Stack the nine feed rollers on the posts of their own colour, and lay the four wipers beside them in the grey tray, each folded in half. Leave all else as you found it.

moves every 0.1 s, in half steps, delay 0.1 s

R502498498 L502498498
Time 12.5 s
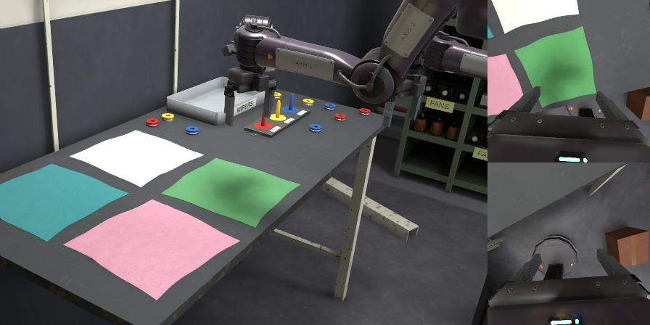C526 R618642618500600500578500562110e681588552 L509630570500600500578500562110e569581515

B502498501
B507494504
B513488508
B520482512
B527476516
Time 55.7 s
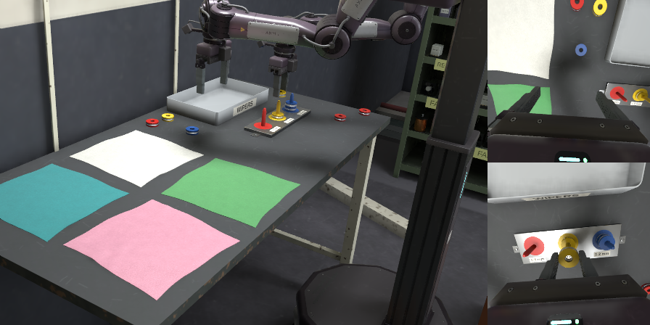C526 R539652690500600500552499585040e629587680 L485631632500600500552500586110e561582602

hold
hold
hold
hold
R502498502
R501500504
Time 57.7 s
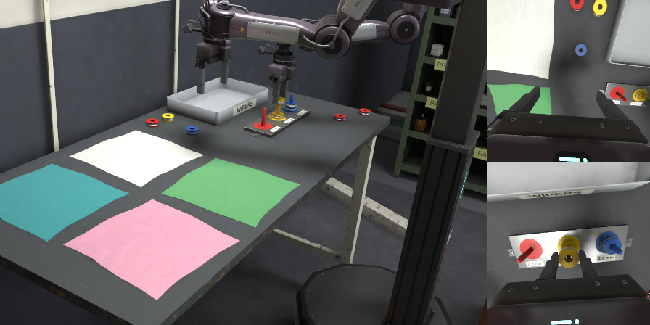C526 R539658690500600500552500585040e628587679 L485631632500600500552500586110e561582602

R502508500500500502500
R502508500
R502510500
R502510500
R502508500
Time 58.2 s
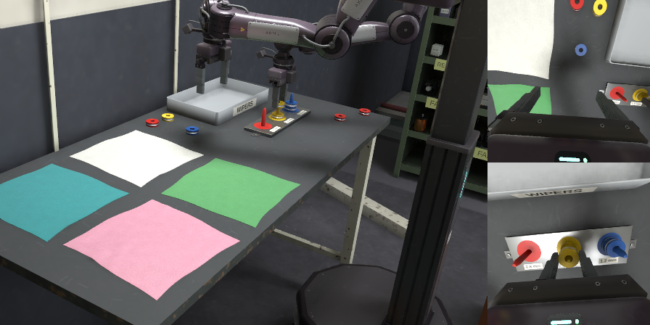C526 R539661690500600500552500585040e627587679 L485631632500600500552500586110e561582602

R502508500
R502508500
R502508500
R502510500
R502510500
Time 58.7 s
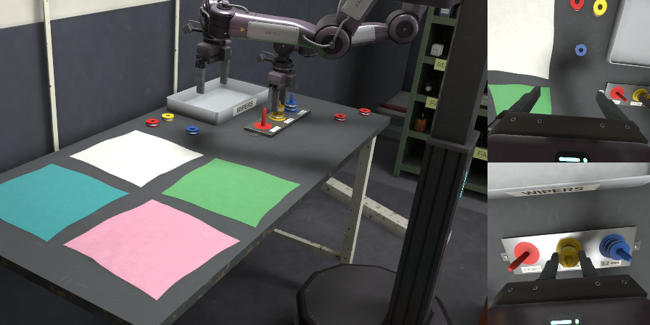C526 R539664690500600500552500585040e626587678 L485631632500600500552500586110e561582602

R502508500
R502508500
R502506500
hold
hold
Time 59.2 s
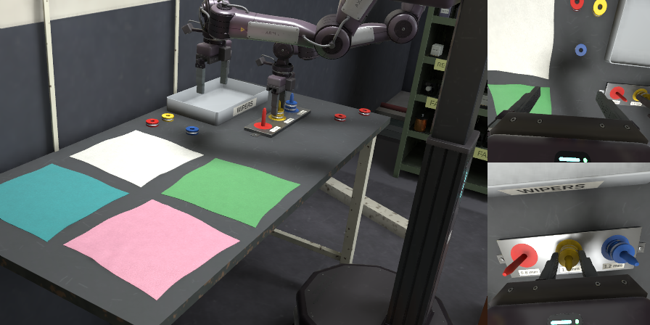C526 R539667690500600500552500585040e626587678 L485631632500600500552500586110e561582602

R502498500500500500517
hold
hold
hold
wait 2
R504500501
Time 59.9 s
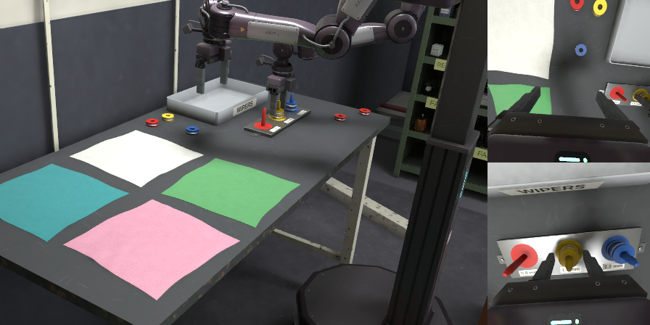C526 R539667690500600500552500585057e625587678 L485631632500600500552500586110e561582602

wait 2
R504488501
R502474500
R502454500
R506436501
R525432506
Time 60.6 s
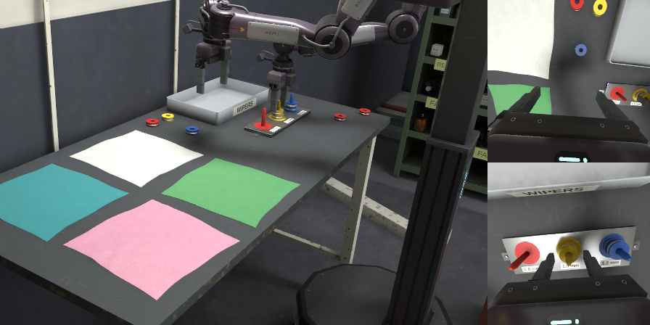C526 R539662690500600500552500585057e627587679 L485631632500600500552500586110e561582602

R549440511
R574466518
R592488523
R598500524
R598500524
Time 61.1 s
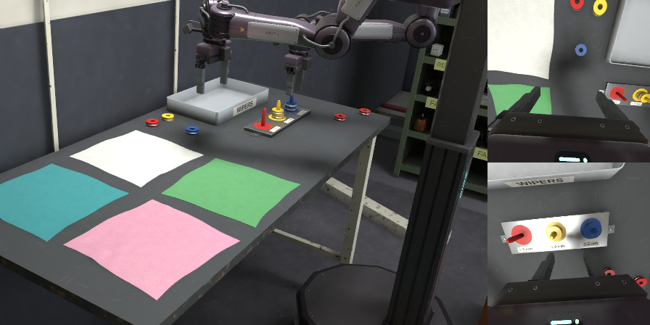C526 R553650694499600500552500585057e643589679 L485631632500600500552500586110e561582602

R596500523
R596502523
R596504523
R594510521
R582530520
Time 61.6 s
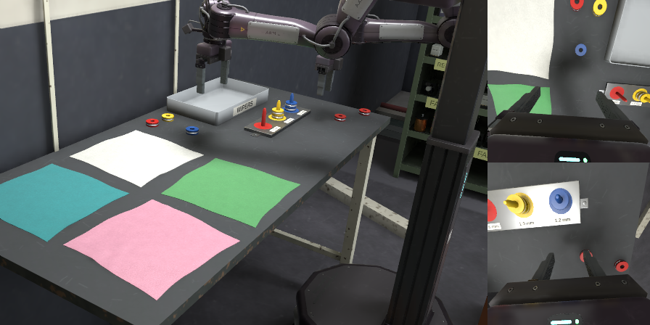C526 R579650700499600500552500585057e666586672 L485631632500600500552500586110e560582602

R569552516
R545566510
R522566505
R508550501
R502530500
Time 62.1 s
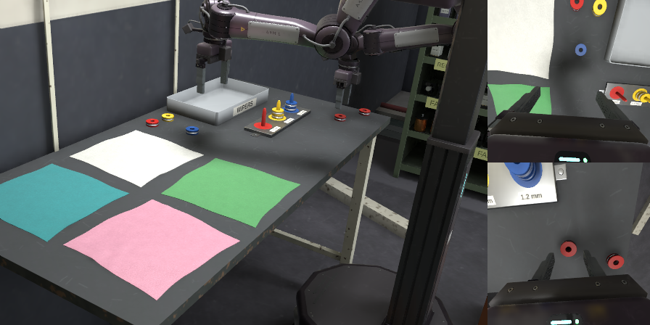C526 R595664704500600500552500585057e672583664 L485631632500600500552500586110e560582601

R502512498
R502502498
hold
hold
hold
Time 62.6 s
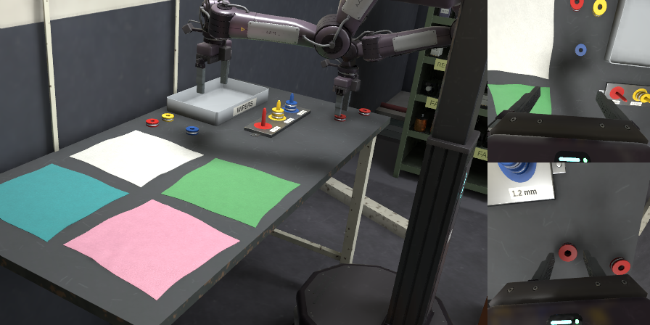C526 R595668704500600500552500585057e671583664 L485631632500600500552500586110e560582602

hold
hold
R500500498
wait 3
R500502500
R500508500
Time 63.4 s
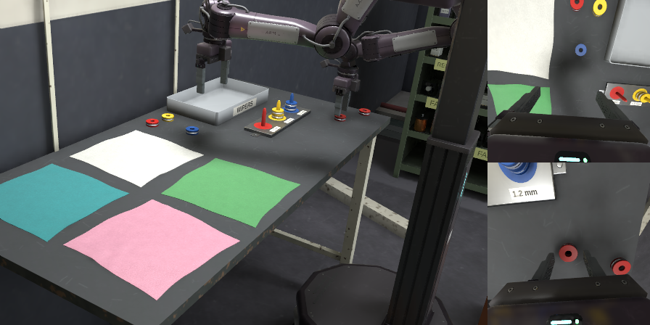C526 R595668704500600500552500585057e671583664 L485631632500600500552500586110e560582602

R502518498500498500500
R503526496
R500520498
R500512498
hold
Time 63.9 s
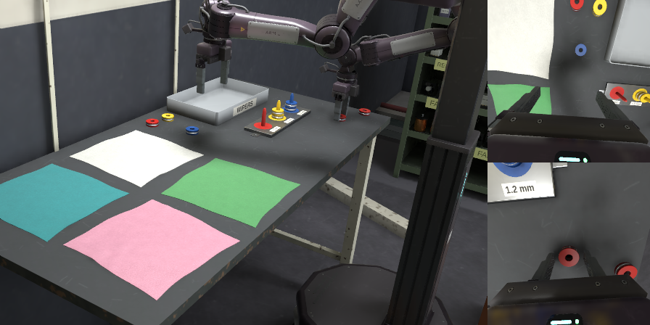C526 R595673703500600500552500586057e669584665 L485631632500600500552500586110e560582602

hold
R502498500500500500474
hold
hold
hold
hold
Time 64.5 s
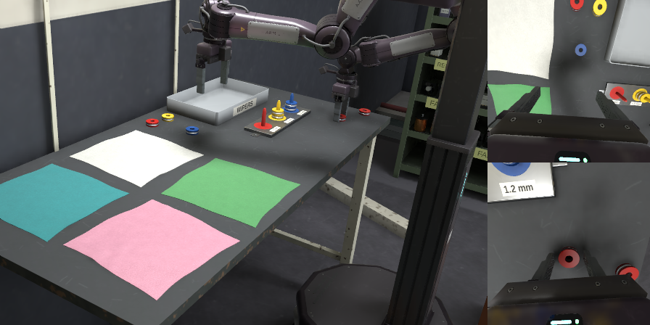C526 R595674703500600500552500586054e669584665 L485631632500600500552500586110e560582602

hold
hold
hold
Re502502512
Re510502530
Re512502542
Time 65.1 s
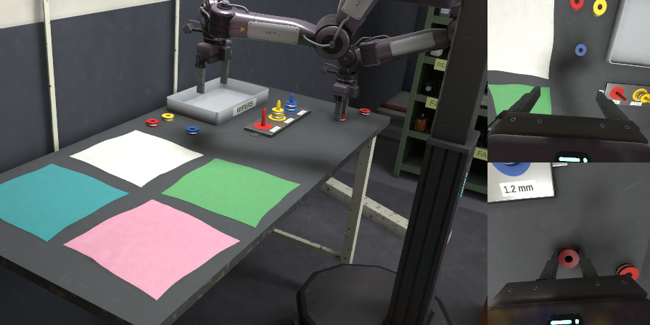C526 R594674703500600500552500586039e670584666 L485631632500600500552500586110e560582602

Re512500546
Re508500547
Re505500549
Re501500553
Re498498556
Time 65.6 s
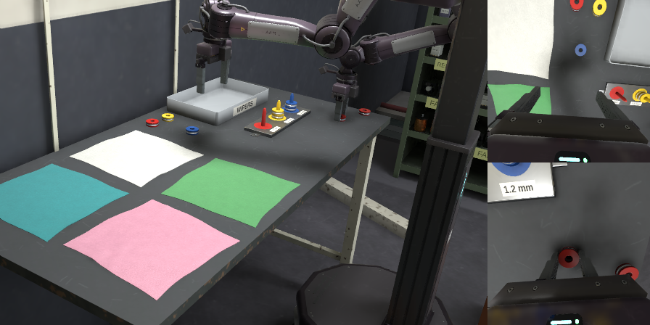C526 R594674704500600500552500586039e673584679 L485631632500600500552500586110e560582602

Re496496560
Re491494561
Re490492559
R500488498
R500474498
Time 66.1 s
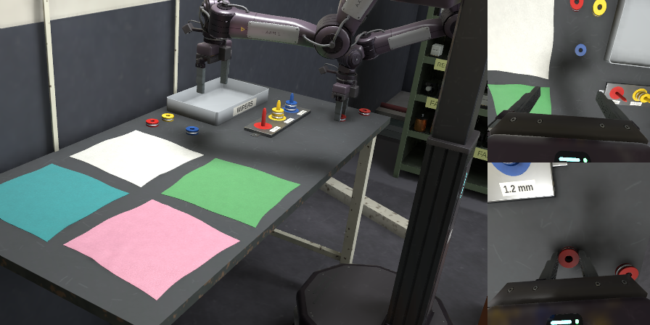C526 R594674704500600500551500586039e673582695 L485631632500600500552500586110e560582602

R500452498e501504478
R499430496e498510459
R489414492
R474412486
R451430473
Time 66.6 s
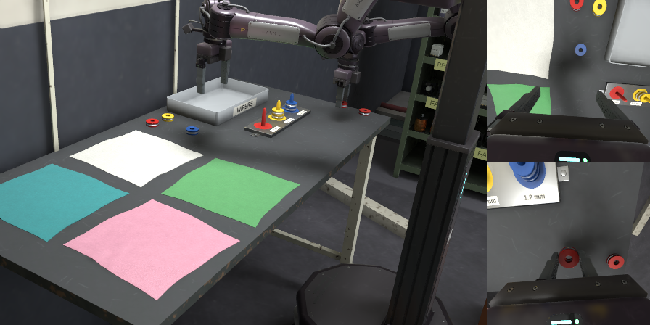C526 R593659703499600500552500586039e673583686 L485631632500600500552500586110e560582602

R429454462
R413476456
R410492453
R412498453500502500500
R413498456
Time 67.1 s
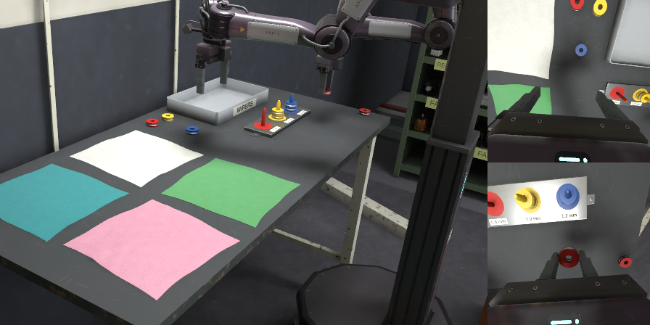C526 R574648693501600500552500586039e654589674 L484631632500600500552500586110e560582602

R412498453
R410498451
R412498451
R412498453
R412496453
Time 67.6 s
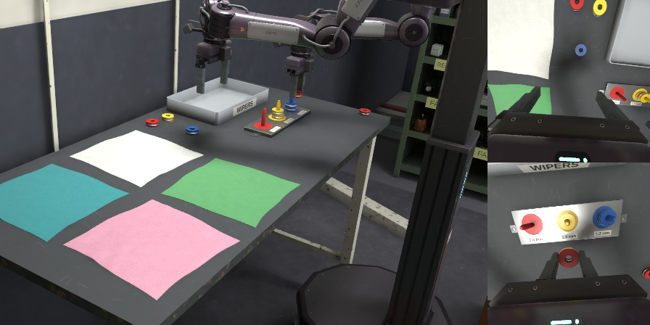C526 R549648680501600500552499585039e633588680 L485631632500600500552500586110e561582602

R415498456
R427510461e413464518
R444522470e420462521
R470526484e449474515
R493522495
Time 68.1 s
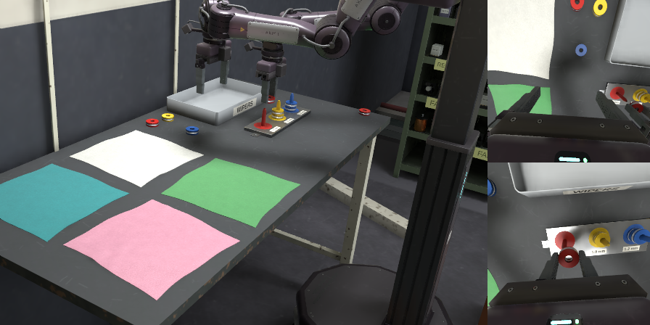C526 R527651669501600501552499585039e610580685 L484631632500600500552500586110e561582602

R504512501
hold
hold
hold
hold
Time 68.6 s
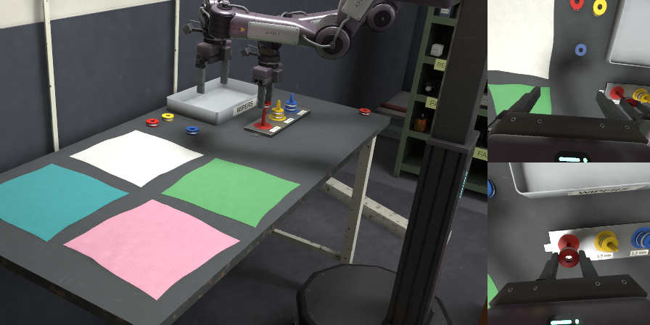C526 R526655669500600500552500585039e608579686 L485631632500600500552500586110e561582602

R502500500
R504504501
R506506501
R506508501
R504510501
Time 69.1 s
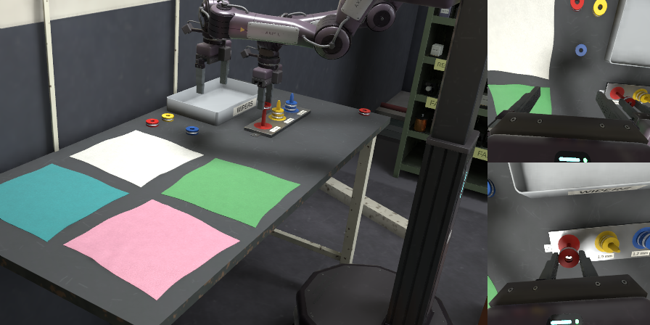C526 R526656669500600500552500585039e608579686 L485631632500600500552500586110e561582602

R502510500
R502508500
R502508500
R504508501
R504508501
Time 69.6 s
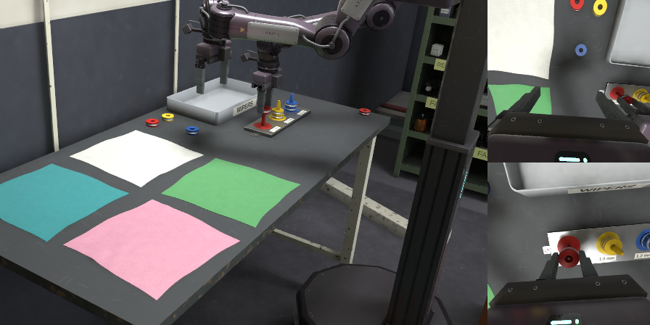C526 R526659669501600500552500585039e607579686 L485631632500600500552500586110e561582602

R504508501
R502508500
R502508500
R502508500
R504510501
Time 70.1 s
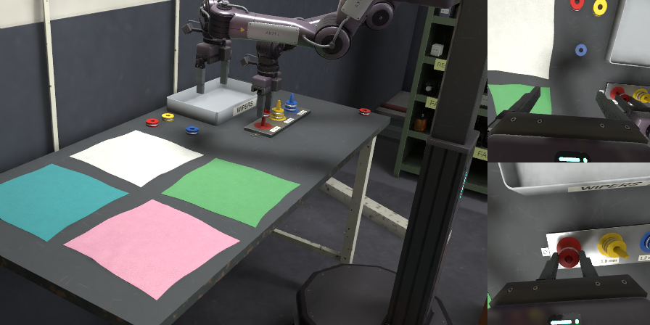C526 R526662669500600500552500585039e607578686 L485631632500600500552500586110e561582602

R504508501
R504508501
R504508501
R504508501
R502508500
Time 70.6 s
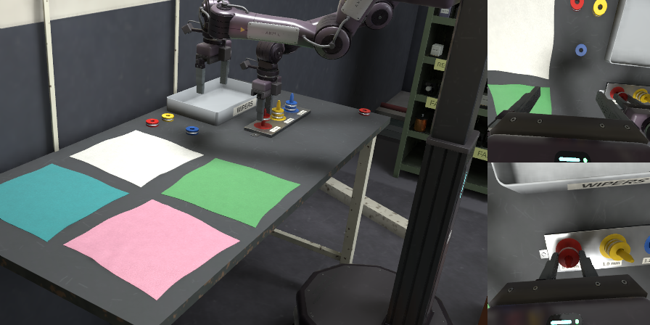C526 R526665669500600500553500585039e606578686 L485631632500600500552500586110e561582602

R502510500
R502508502
R504508503
R504508501
R504508499
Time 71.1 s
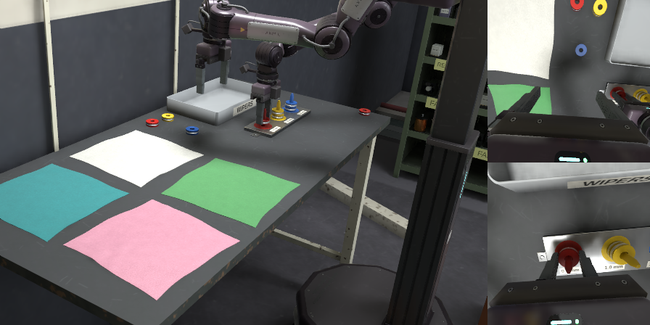C526 R526668669500600500552500585039e604577686 L485631632500600500552500586110e561582602

R502508500
R502506500
R504502501
hold
hold
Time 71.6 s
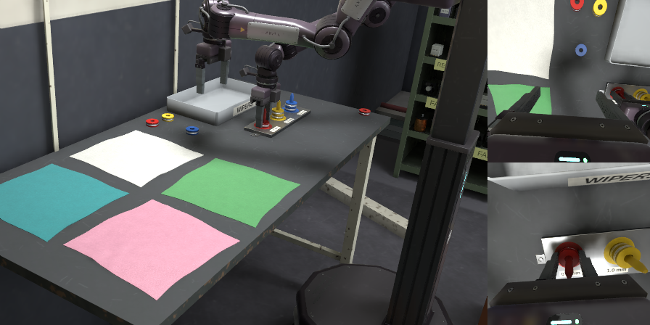C526 R526671669500600500552500585039e603576686 L485631632500600500552500586110e561582602

hold
hold
R506498501
hold
R506498501
hold
hold
R504498501500500500517
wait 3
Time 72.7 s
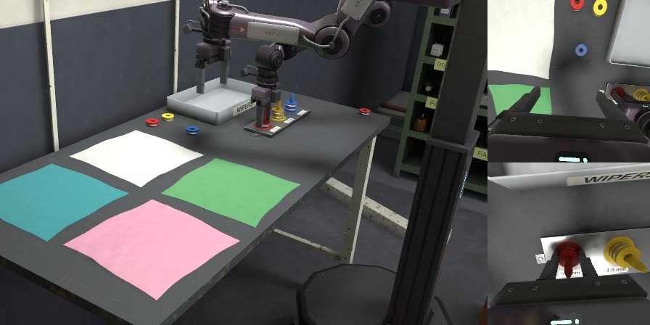C526 R526671669500600500552500585039e604577686 L485631632500600500552500586110e561582602

R504498501
hold
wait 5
R502496500
hold
hold
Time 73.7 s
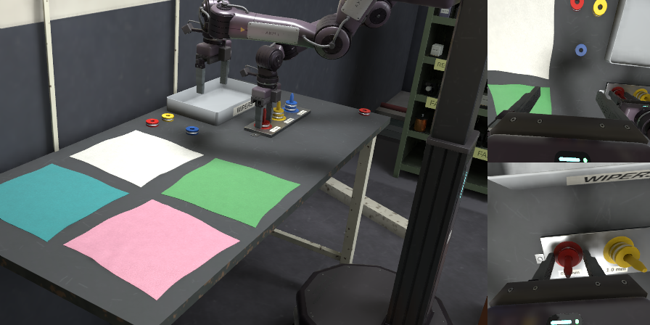C526 R526671669500600500552500585056e604577686 L485631632500600500552500586110e561582602

hold
R504488501
R504474501
R504452501
R504432501
R510418503
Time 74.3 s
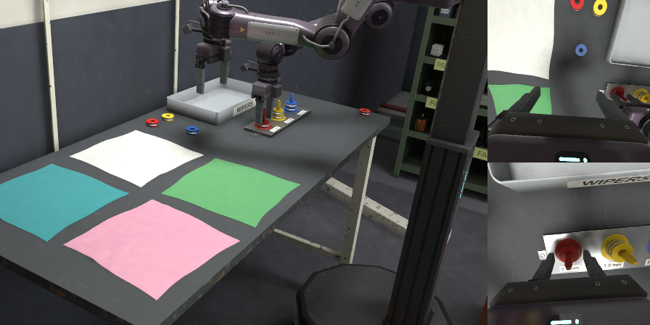C526 R526665669500600500552500585056e606578686 L485631632500600500552500586110e561582602

R521416511
R550444529e547522492
R577478543
R590496551
R590500551
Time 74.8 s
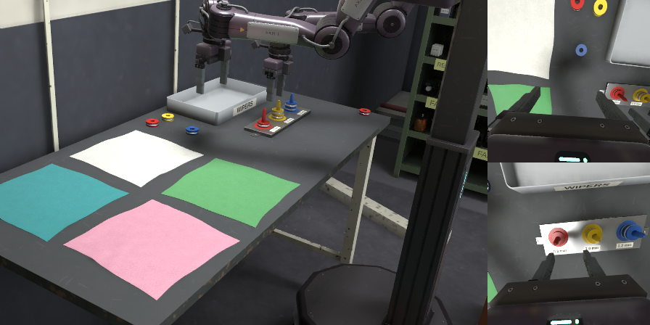C526 R536649674500600500552500585056e620584684 L484631632500600500552500586110e561582602

R590500551
R588500549
R588500549
R588500549
R586500548
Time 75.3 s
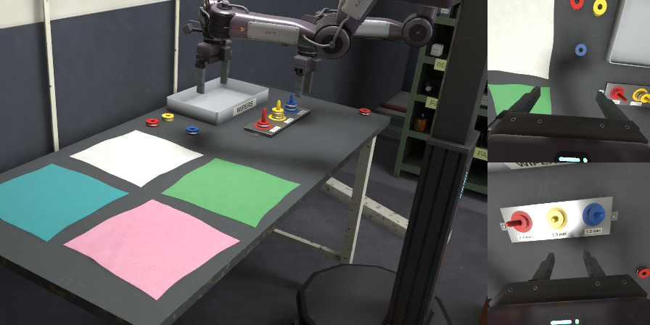C526 R560649688500600500552500585056e642589680 L485631632500600500552500586110e560582602

R586500548
R588500549
R588500549500498500500
R586500548e553490471
R586500548e549486466
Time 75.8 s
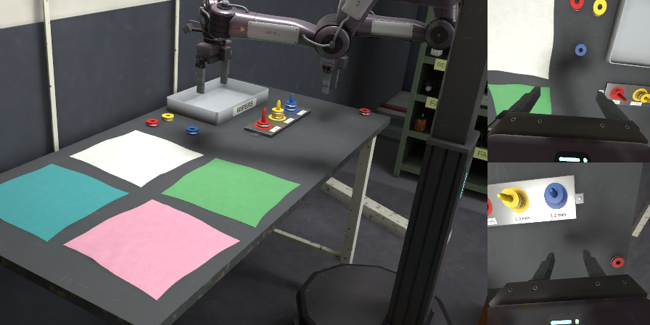C526 R583649702500600500552500585056e658588672 L485631632500600500552500586110e560582601

R588500549e535486467
R586500548e523488465
R584502548e516492470
R584510546e517492480
R575534541e550486517
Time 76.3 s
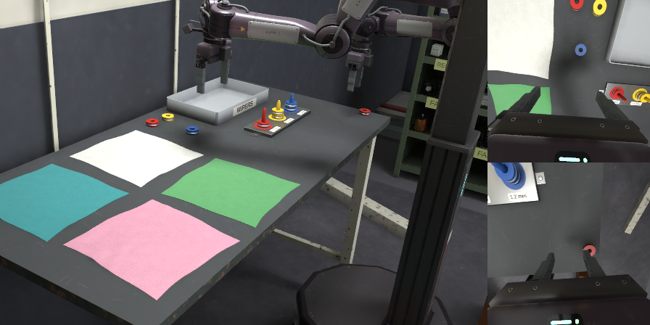C526 R607649715500600500552500586056e667584662 L485631632500600500552500586110e560582601

R560556535e577482553
R537568521
R517568508
R506550501
R502530498
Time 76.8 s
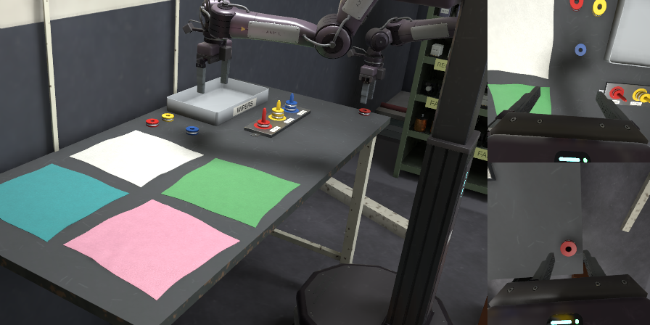C526 R620664723500600499552500586056e682579673 L485631633500600500552500586110e560582601

R501512496
hold
hold
hold
hold
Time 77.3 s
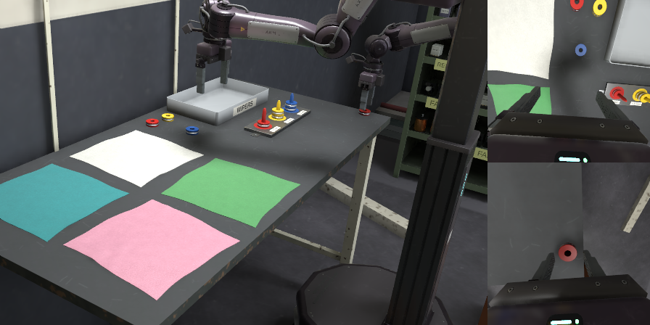C526 R620668723500600500552500586056e684578676 L485631632500600500552500586110e560582601

hold
R500500498
R499500496
hold
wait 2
R502504498
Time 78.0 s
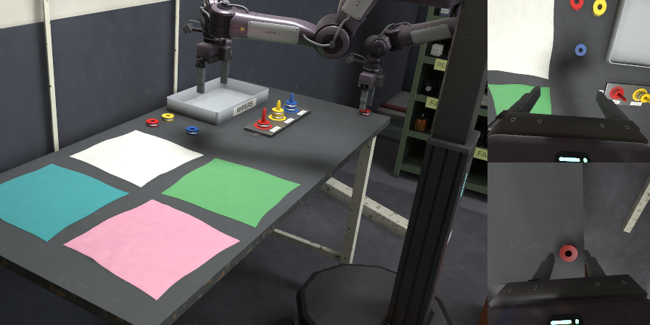C526 R620668723500600500552500586056e684578676 L485631632500600500552500586110e560582601

R500510498
R500518498502502500500
R500524498
R500522498
R498512498
